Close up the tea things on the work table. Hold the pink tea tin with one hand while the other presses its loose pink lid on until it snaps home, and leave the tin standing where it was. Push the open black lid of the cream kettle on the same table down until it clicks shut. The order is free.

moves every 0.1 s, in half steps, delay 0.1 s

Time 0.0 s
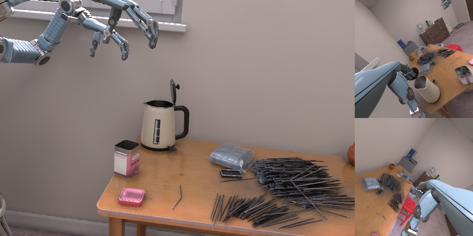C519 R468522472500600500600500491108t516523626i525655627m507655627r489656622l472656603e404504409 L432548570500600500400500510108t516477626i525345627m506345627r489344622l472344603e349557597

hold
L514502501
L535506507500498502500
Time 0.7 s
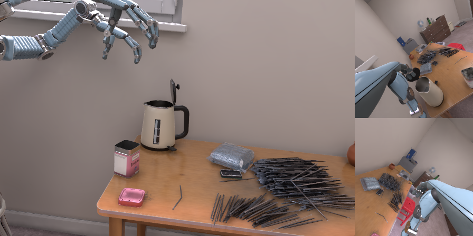C519 R468522473500600500600500490108t516523626i525655627m507655627r489656622l472656603e404504409 L447551573496600498400496508108t516477626i525345627m506345627r489344622l472344603e354550597

L590514529
L585512531500496498500
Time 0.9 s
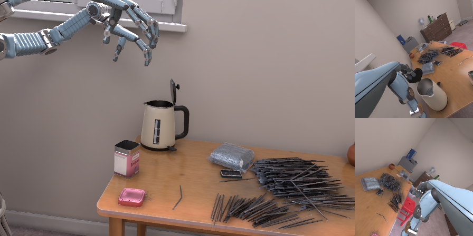C519 R468522472500600500600500490108t516523626i525655627m507655627r489656622l472656603e404504409 L458553576495600497400495507108t516477626i525345627m506345627r489344622l472344603e359544596

L581512532500492498500
R499498498 L577510530502488500500
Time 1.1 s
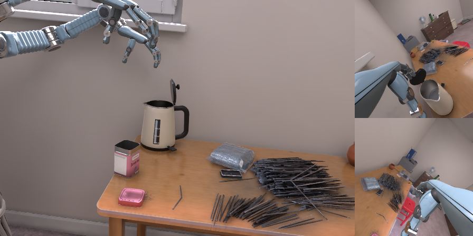C519 R468522473500600500600500490108t516523626i525655627m507655627r489656622l472656603e404504409 L467555579494600497400494505108t516477626i525345627m506345627r489344622l472344603e364540595

L578512528503482505500
L578510528502478507500
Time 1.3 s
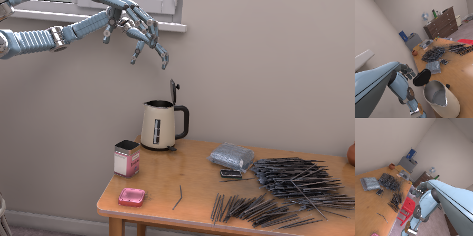C519 R468522473500600500600500491108t516523626i525655627m507655627r489656622l472656603e404504409 L475556583492600497400492500108t516477626i525345627m506345627r489344622l472344603e372539592

L569510521504480507500
R500500500 L554508515504482507500
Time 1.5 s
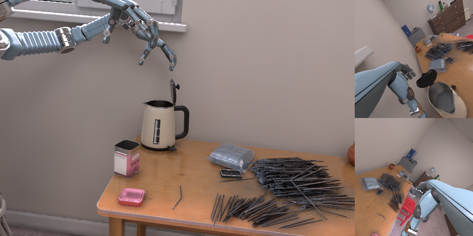C519 R468522472500600500600500490108t516523626i525655627m507655627r489656622l472656603e404503409 L483557586489599496401489491108t516477626i525345627m506345627r489344622l472344603e381540587

L533502508503486503500
L514500503
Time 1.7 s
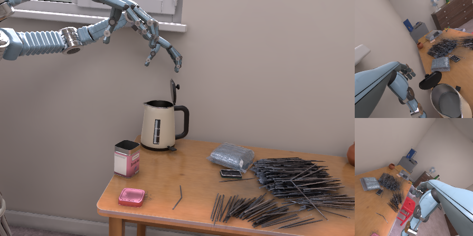C519 R468522472500600500600500490108t516523626i525655627m507655627r489656622l472656603e404504409 L489558587486599497402486484108t516477626i525345627m506345627r489344622l472344603e391539581

L502500500502500499500
hold
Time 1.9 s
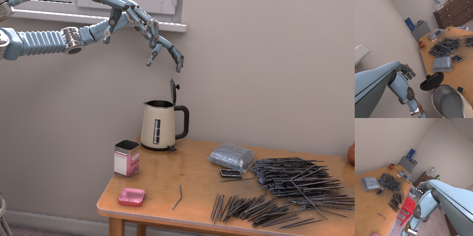C519 R468522472500600500600500490108t516523626i525655627m507655627r489656622l472656603e404504409 L489558588486599497402486484108t516477626i525345627m506345627r489344622l472344603e391539581

R499500498
L500508498
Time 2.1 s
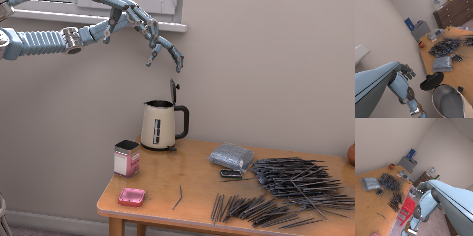C519 R468522472500600500600500491108t516523626i525655627m507655627r489656622l472656603e404504409 L489558588486599498402486484108t516477626i525345627m506345627r489344622l472344603e391539581

L500526500
L498546500
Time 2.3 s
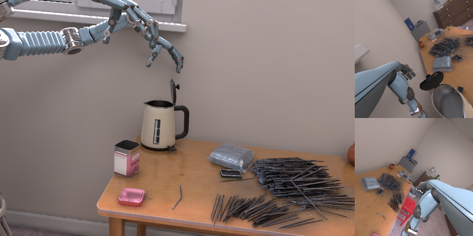C519 R468522472500600500600500491108t516523626i525655627m507655627r489656622l472656603e404504409 L489560588486599498402486484108t516477626i525345627m506345627r489344622l472344603e391539581

L496562501
L486566499
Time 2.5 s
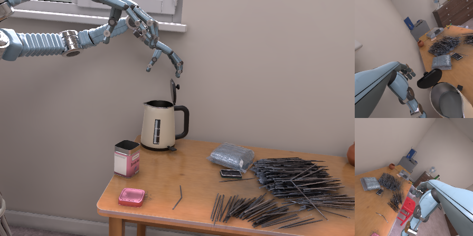C519 R468522472500600500600500491108t516523626i525655627m507655627r489656622l472656603e404504409 L489566588486599498402486484108t516477626i525345627m506345627r489344622l472344603e389542582

L470560495
L454546495
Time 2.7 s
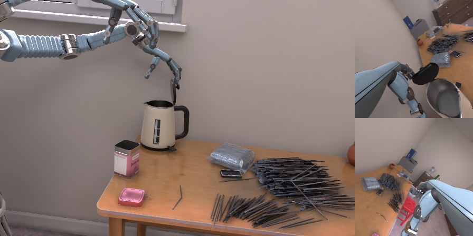C519 R468523472500600500600500491108t516523626i525655627m507655627r489656622l472656603e404504409 L487573587487599498402486484108t516477626i525345627m506345627r489344622l472344603e386546584

L440532491
L439532489
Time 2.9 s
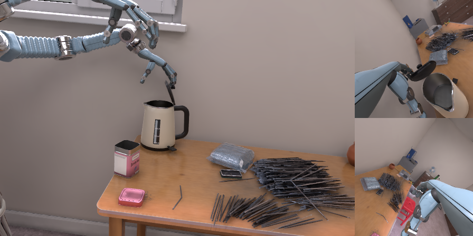C519 R468522472500600500600500491108t516523626i525655627m507655627r489656622l472656603e404504409 L482578587487599498402487484108t516477626i525345627m506345627r489344622l472344603e380548587

L445542490
R500500500 L461546492
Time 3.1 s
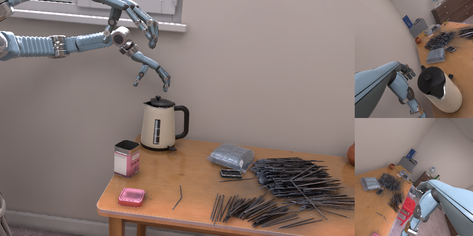C519 R468522472500600500600500491108t516523626i525655627m507655627r489656622l472656603e404504409 L475582586487599498402487484108t516477626i525345627m506345627r489344622l472344603e373548591

L476540496
L488532499
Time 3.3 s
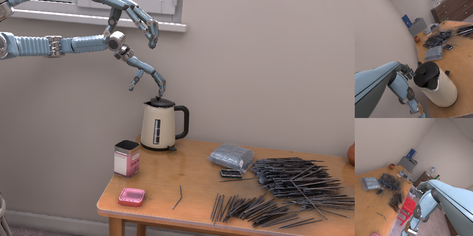C519 R468522473500600500600500491108t516523626i525655627m507655627r489656622l472656603e404504409 L471587585487599498402487484108t516477626i525345627m506345627r489344622l472344603e367548593

L492526498
L494528499
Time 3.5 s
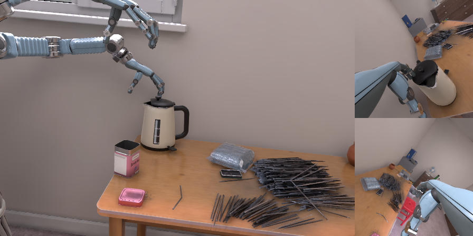C519 R468522472500600500600500491108t516523626i525655627m507655627r489656622l472656603e404504409 L470589585488599498402488484108t516477626i524344627m506345627r489344622l472344603e365549594

L496532499
L498532500i501502502
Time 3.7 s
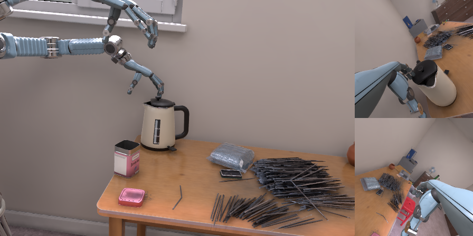C519 R467522472500600500600500491108t516523626i525655627m507655627r489656622l472656603e404504409 L470590585490600498402490484108t516477626i524343626m506345627r489344622l472344603e364549594

Li501502502
hold
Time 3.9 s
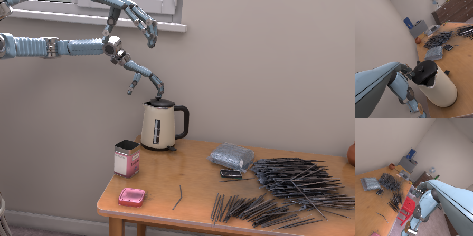C519 R467522472500600500600500491108t516523626i525655627m507655627r489656622l472656603e404504409 L470590585492600498402492484108t516477626i524344626m506345627r489344622l472344603e364550594

Li502502502
hold
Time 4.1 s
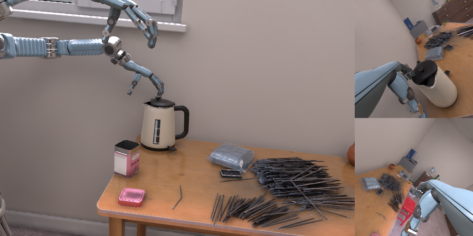C519 R467522472500600500600500491108t516523626i525655627m507655627r489656622l472656603e404504409 L470590585492600498402492484108t516477626i524344626m506345627r489344622l472344603e363550594

L498530500i502503503
L496532499
L494536500499500514500
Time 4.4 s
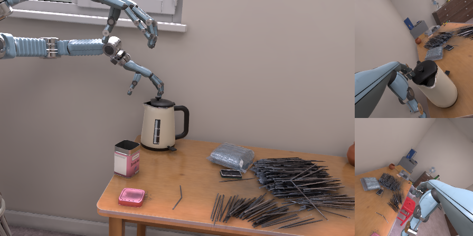C519 R467522472500600500600500490108t516523626i525655627m507655627r489656622l472656603e404504409 L470590585492600498402492484108t516477626i524344627m506345627r489344622l472344603e363550594

L494538500
L493542502
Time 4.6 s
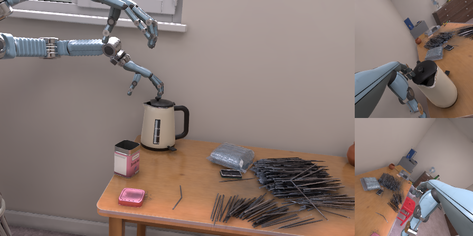C519 R467522472500600500600500490108t516523626i525655627m507655627r489656622l472656603e404504409 L470591585493600498402492484108t516477626i524344627m506345627r489344622l472344603e363550594

R505502503 L491544504i502503502
hold
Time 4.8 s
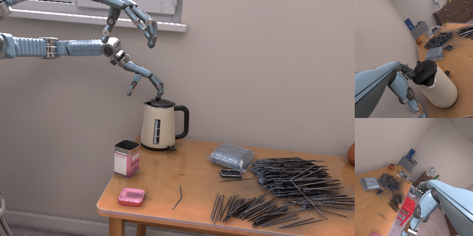C519 R467522472500600500600500490108t516523626i525655627m507655627r489656622l472656603e404504409 L470591585494600498402493484108t516477626i524344627m506345627r489344622l472344603e362550595

hold
R505506503 L496538501i502505503
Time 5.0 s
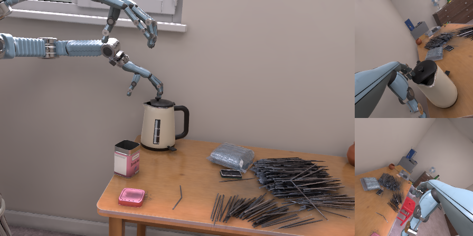C519 R467522472500600500600500490108t516523626i525655627m507655627r489656622l472656603e404504409 L470591585494600498402494484108t516477626i525343626m506345627r489344622l472344603e362550595

R508520500 L498518501
R511538497500498502500 L500490500i502506504
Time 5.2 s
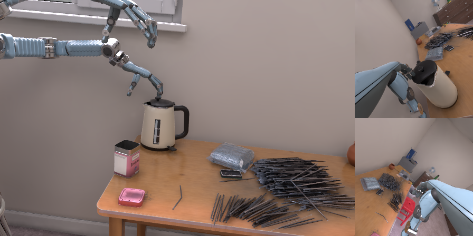C519 R467522472500600500600500491108t516523626i525655627m507655627r489656622l472656603e404504409 L470591585494600498402494484108t516477626i525343626m506345627r489344622l472344603e362550595

R512558493 L501452496
R511572488501498502500 L501418486496502509500i500505503
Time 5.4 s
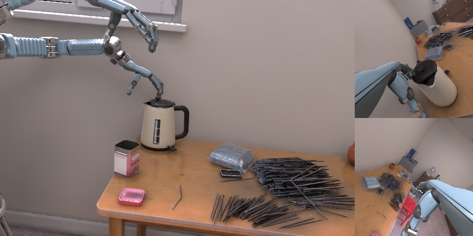C519 R469528472499600500600501491108t516523626i525655627m507655627r489656622l472656603e405508407 L470589585489599497402489484108t516477626i526346629m506345627r489344622l472344603e365547594

R507578487 L499424463483504504500i499499499
R508582492501498502500 L498456440471508501500i498497498
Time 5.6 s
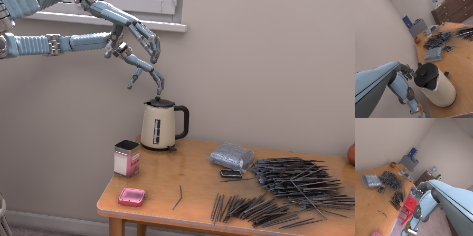C519 R470534470499600500600501492108t516523626i525655627m507655627r489656622l472656603e406511405 L470581583488599496402487484108t516477626i527348630m506345627r489344622l472344603e366545594

R510584494e505538481 L501484428467510500500
R510582492501498502500 L502496424465510500500i499498498
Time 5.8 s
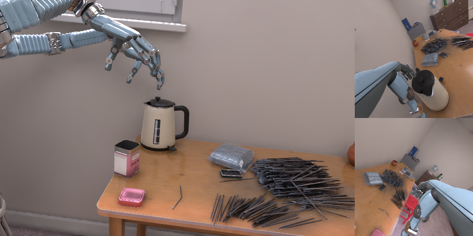C519 R470544469498600500600502492108t516523626i525655627m507655627r489656622l472656603e406516403 L470576576487598486402485489108t516477626i525347629m506345627r489344622l472344603e367545593

R509582488 L501510422466510498500i500499499
R507582487 L503522422466510496500
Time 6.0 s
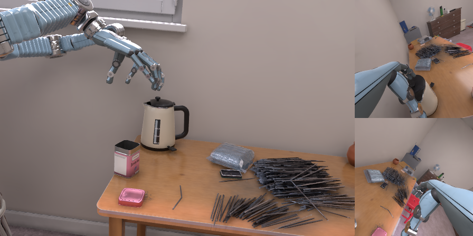C519 R472553469497600501600503493108t516523626i525655627m507655627r489656622l472656603e407520401 L470576567486596474401484494108t516477626i525346628m506345627r489344622l472344603e368549593

R505584489501500502500 L503536422466512496500
R507582489 L505546421466512496500
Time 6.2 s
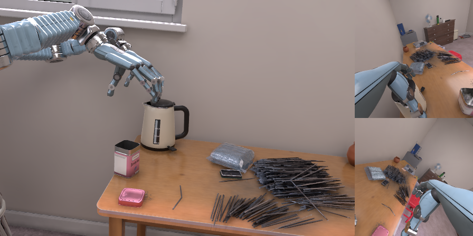C519 R472562468497600501600503493108t516523626i525655627m507655627r489656622l472656603e407525399 L470578558486592462401485500108t516477626i525345627m506345627r489344622l472344603e369554592

R507584489e499542489 L503554422468512494500
R504584491e498540491 L502558426468512494500
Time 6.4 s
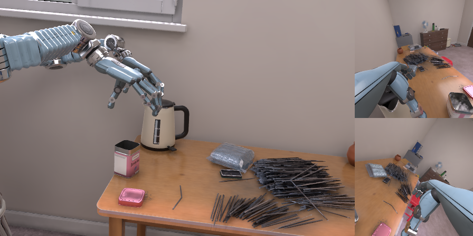C519 R473571467496600502600504493108t516523626i525655627m507655627r489656622l472656603e408531398 L471582549486586451401487507108t516477626i525345627m506345627r489344622l472344603e370561590

R501582494 L500560434466512496500
R503584495 L500562442467514500500
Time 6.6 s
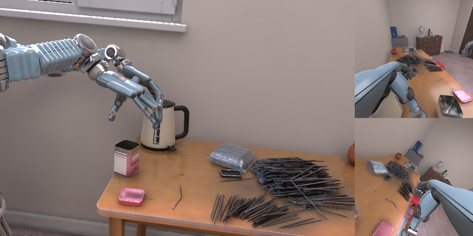C519 R474581466496600502600504494108t516523626i525655627m507655627r489656622l472656603e407535397 L471588540485580442401491513108t516477626i525345627m506345627r489344622l472344603e370569587

R503582495 L501556453467514502500
R499584496500502500500 L498554458468512504500
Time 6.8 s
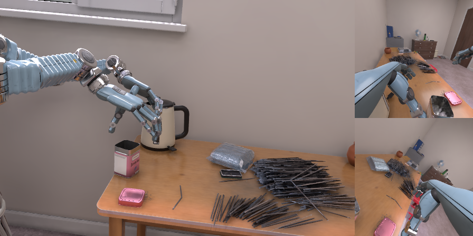C519 R474590465496600502600504493108t516523626i525655627m507655627r489656622l472656603e407541396 L471595533482572433402493519108t516477626i525345627m506345627r489344622l472344603e370577583

R499584498e497544505 L497552462468512504500
R499584498e496540507 L498550468468512506500
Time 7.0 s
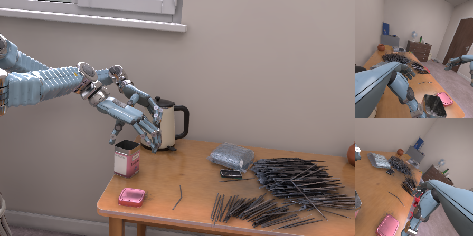C519 R474600465496600502600504493108t516523626i525655627m507655627r489656622l472656603e407546397 L470600528477562425403495525108t516477626i525345627m506345627r489344622l472344603e371584578

R496582499499502498500e496544509 L497550472469512509500
R496582501e495548513 L496550474469512509500
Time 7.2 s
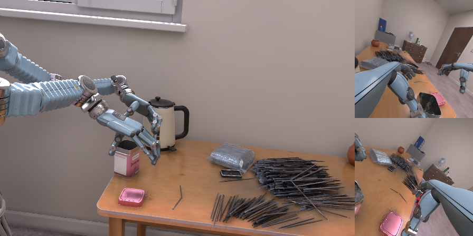C519 R474609465496600501600504493108t516523626i525655627m507655627r489656622l472656603e406551398 L470606524472552419405496531108t516477626i525345627m506345627r489344622l472344603e373589573

R495582503498502500500e494548515 L496550476469514507500
R496578499e492544515 L495546478471514507500
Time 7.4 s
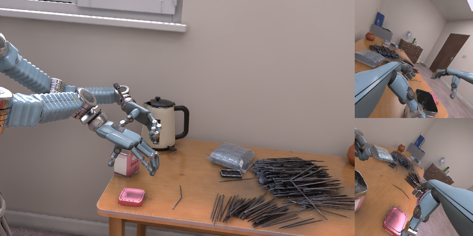C519 R474618465497600501600503492108t516523626i525655627m507655627r489656622l472656603e406556399 L469611521466540415407497536108t516477626i525345627m506345627r489344622l472344603e376593567

R498562500e493536513 L497536481477510509500
R498542500e494524509 L497526487482506506500
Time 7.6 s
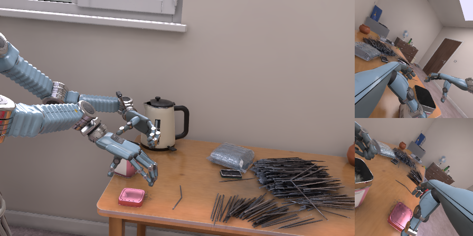C519 R474627465496600500600504491108t516523626i525655627m507655627r489656622l472656603e405561401 L468616518460529413409499541108t516477626i525345627m506345627r489344622l472344603e380594562

R498522500 L498516493491504504500
hold
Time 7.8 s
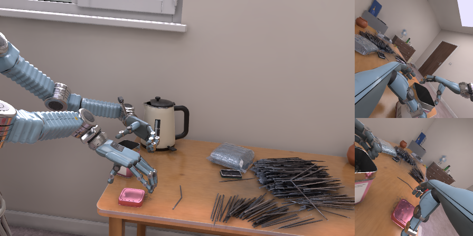C519 R474633464496600500600504491108t516523626i525655627m507655627r489656622l472656603e404565402 L468619516457521412410500544108t516477626i525345627m506345627r489344622l472344603e385594557

hold
hold
